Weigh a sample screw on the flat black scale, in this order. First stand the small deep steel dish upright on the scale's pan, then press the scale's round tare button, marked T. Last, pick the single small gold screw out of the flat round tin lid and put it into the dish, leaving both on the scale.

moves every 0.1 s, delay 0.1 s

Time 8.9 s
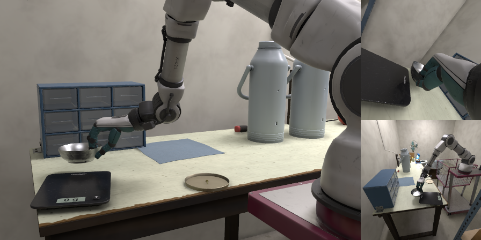C510 R443565476454589504411454507000t516540624i521553626m504550624r487552621e513454427

R510502455499492500500
R509506464499494500500e500496497
R506511474
R504514487
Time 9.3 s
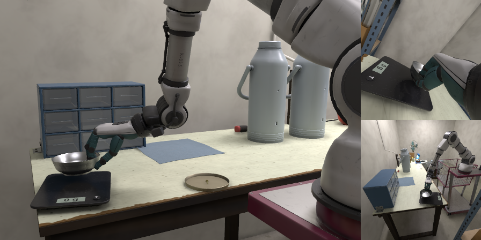C510 R447567457454589499411454496000t516539624i521553626m504550624r487552621e513449423

R502511494
R502505499
R501500500
hold
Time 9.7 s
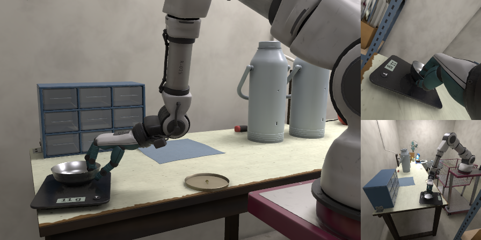C510 R448572453454589498411454496000t516539624i521553626m504550624r487552621e511452424

hold
hold
Rt500525488m501493496
hold
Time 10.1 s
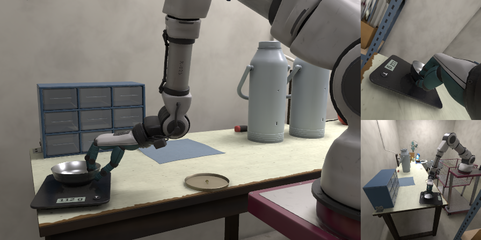C510 R448572453454589498411454496000t516539624i521553626m504550624r487552621e511452424

R501499500
hold
hold
R501499500t499519492i499486494m500495497r500498499
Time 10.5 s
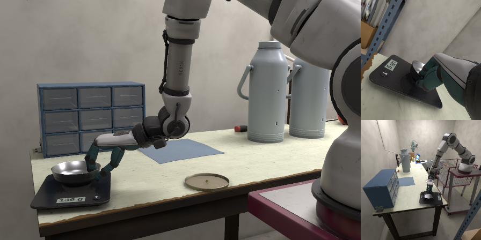C510 R448572453454589498411454496000t516539624i521553626m505550624r487552621e511452424

Rt500507498i500495498m500498499r500499500
Rt500499500i500501500m500501500r500501500
Rt500497500i500503500m500503500r500503500
Rt500495500i500505500m500505500r500504500
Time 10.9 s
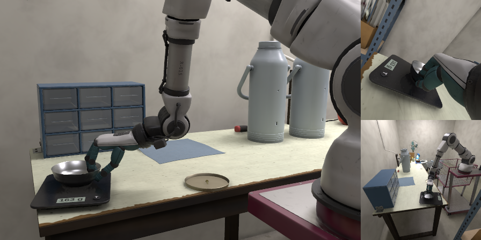C510 R448572454454589498411454496000t516538624i521554626m504550624r487553622e511452425

Rt499489500i500514500m500512501r500509500
Rt499491500i500511499m500513501r500509500
Rt499495500i500506499m500509501r500509500
Rm500504501
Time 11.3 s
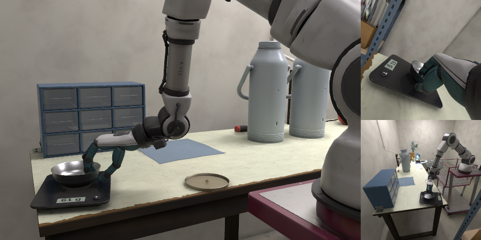C510 R448573454454589498411454496020t516529624i521565626m504561624r487561621e511452425

Rt500501500
R502497499
R504493500
R506488500500500499500
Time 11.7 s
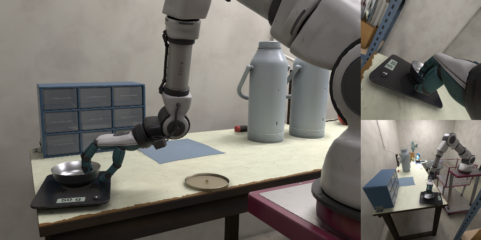C510 R448572453454589498411454496023t515528624i521566625m504565625r487566622e511452424

R509480500500500493500
R510475496501500487500
R507479481501500484500
R502486466501500482500
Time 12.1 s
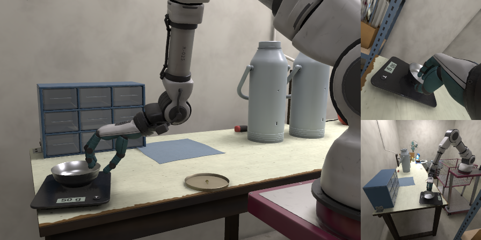C510 R451565453463593498407463496022t515528624i521566625m504565625r487566622e513443418

R499492461501500482500
R498496464500500483500
R498498471500500485500
R498498479501500489500e497492483
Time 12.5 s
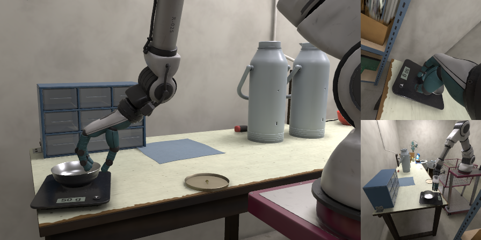C510 R452563438489599499401489496022t515528624i521566625m504565625r487566622e511432402

R499498489501500494500
R500498496500500498500
hold
hold
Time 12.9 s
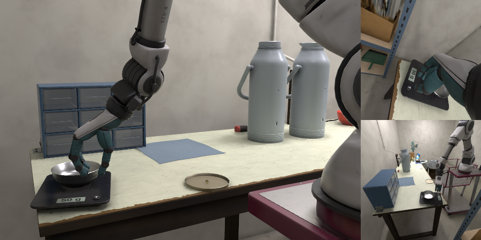C510 R452562432500600500400500496022t515528624i521566625m504565625r487566622e510430397

hold
Rt514505500i500512502m500506502r500501500
Rt538522492i502537499m499529505r499512502
Rt549541478i504558487m499561496r497542500
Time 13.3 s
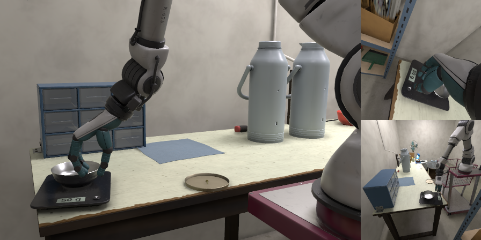C510 R452562432500600500400500495026t523531624i521573626m504569627r487567622e510430397

Rt536555462i504558475m500571481r497558490
Rt503557456m501557472r497557478
Rt492536469i501518486r498534480
Rt489517486i501508492m500506494r499515489
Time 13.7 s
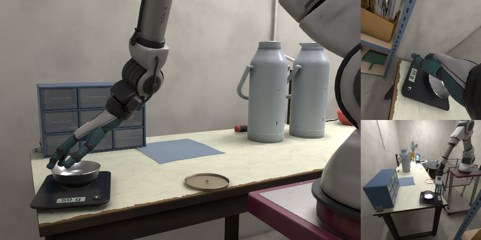C510 R452562432500600500400500495034t566594582i526636604m504648608r483632609e510430397

Rt495502500i497493506m500494506r500506495
Rt497487509i491462524m499455522r501481512
Rt490472513i490432525m500411505r504429513
Rt478459508i495425512m502406467r506404479
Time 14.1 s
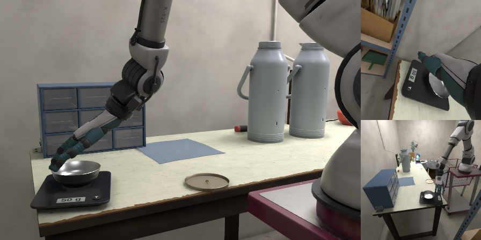C510 R452562432500600500400500496009t556595582i519615620m504623623r483628611e510430397

Rt469457497i500452500m503442449r506427453
Rt476471493m502482463r503471453
Rt487484496i500496499r501496478
Rt493496497i500498499m500499496r500500492
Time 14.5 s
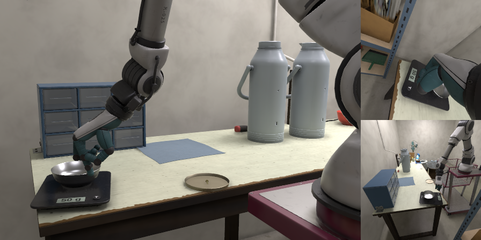C510 R452562432500600500400500495000t528548583i517551626m506544576r490540570e510430397

R501499500t497498499
R502505499i500498499r500500499
R502512499t498498499i500499500
R502520499
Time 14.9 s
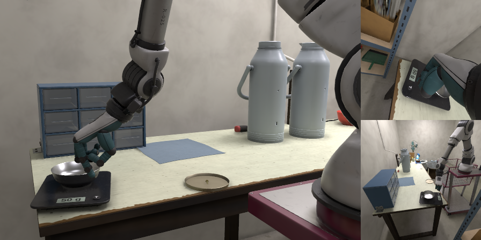C510 R452565432500600500400500496000t523545581i517549624m506544574r490540566e509430398

R502525498
R501523499t499499500
R501517499
R501511499
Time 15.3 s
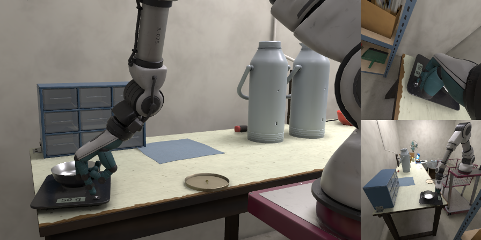C510 R452575432500600500400500495000t521544580i517548625m506544574r490540566e504437401

R502505499
R503506499
Ri500503501
hold
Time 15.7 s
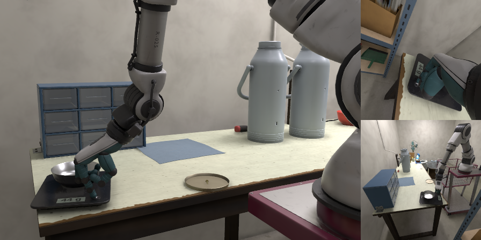C510 R452576432499600500400499495000t521544580i518546624m506544574r490540566e503439402

Ri499504501
R503504499
R503497499i499504501
R503487499
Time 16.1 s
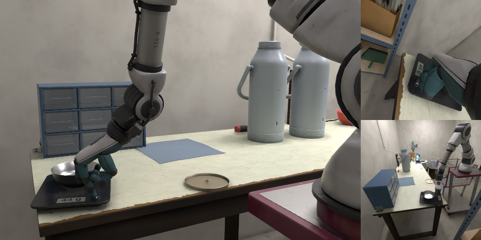C510 R452576432499600500400499496000t521544580i518546624m506544574r490540566e503439402

R505473501i499504501
R508465503i500503501
R511470505i500502501e520481495
R512481505
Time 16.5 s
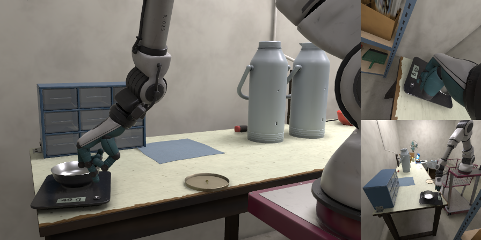C510 R454565433499600500400499496000t521544580i518547624m506544574r490540566e508432399

R509490503
hold
hold
hold
Rt500501502i499503501
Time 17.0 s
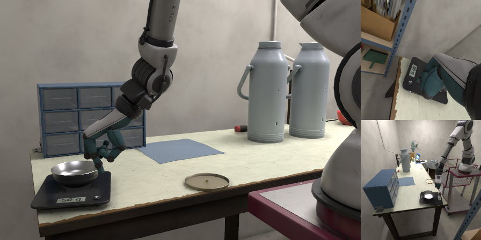C510 R457562434500600500400500496000t521544580i517548625m506544574r490540566e512429398

Rt500499515i498517503
Rt497483537i497535504
Rt495454541i498546500
Rt495449526i499543496
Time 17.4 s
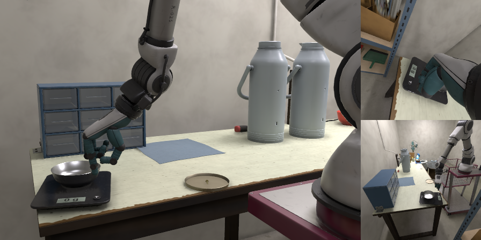C510 R457562434500600500400500496005t519537608i515571629m506544574r490540566e512429398

Rt497461506
Rt499482498
Rt500493498
Rt500497499i501502499
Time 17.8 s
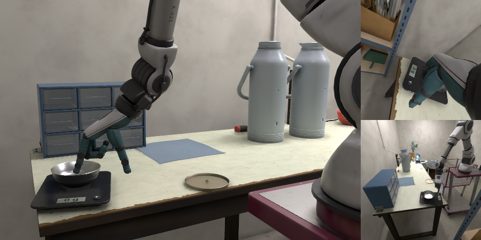C510 R457562434500600500400500496070t515489623i515604624m506544574r490540566e512429398

hold
R505498502t500515502i500488501
R513498506i500488501
R523498511t500513501i500490499
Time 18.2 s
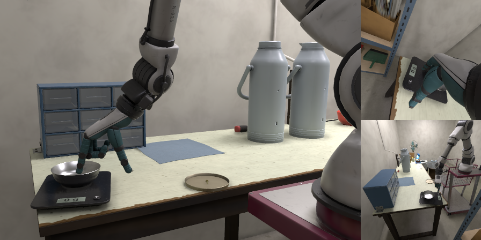C510 R458562435500600500400500495061t515494624i515596626m506544574r490540566e512429398

R530498515i500491490
R536499519500501500500i500489483
R541499521t500500497i501489484
R542498522500501500500t500505493i501490491
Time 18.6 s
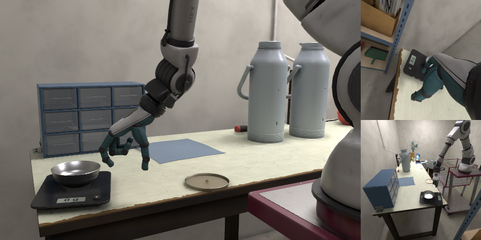C510 R471562442500600500400500496043t515504625i515580613m506544574r490540566e517428402

R543498522t501510485i502490497
R544499522t500510484i501488500
R543499521500501500500t501510488i501495500
R543498522t501510495i501495500
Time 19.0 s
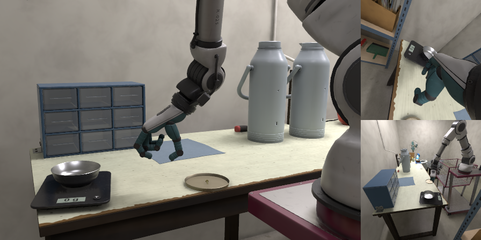C510 R489562452499600500400499497025t516515609i517567608m506544574r490540566e523428408

R543498522500501499500t501510498i500497500
R541500522t501510499
R541502522500501500500t500502500i500499499
R535505518t500502498i501493497m500500498r500500498
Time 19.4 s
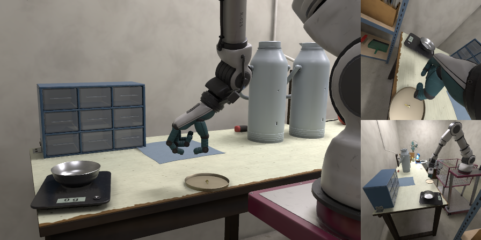C510 R507562462500600500400500499012t517527606i518564608m506543574r490540566e530430415

R528509514500501500500t500501500i500499500m500500501r501500500
R518512508t501503500i500501501m500500501r500500501
R509512503t500503500i500499500m500500501r500500501
R504508501t500502500i500501500
